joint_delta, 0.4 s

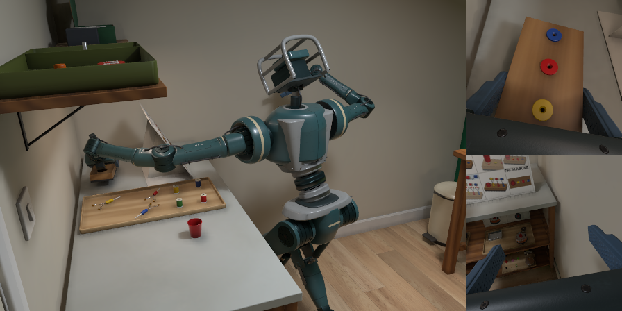R joints 65 79 -33 106 -51 66 -42, 448 -268 1109, 43 80 -42, 90 -40 16, 110. L joints 68 73 -55 40 -61 71 -66, 527 646 904, 69 -32 -65, -41 -91 1, 90. Torso joints 275. Base. Camera -1114 1036 1536, 79 -50 -36, -55 -83 -4

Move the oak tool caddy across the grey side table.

R495506501502506497495500 L512512504519496505515491
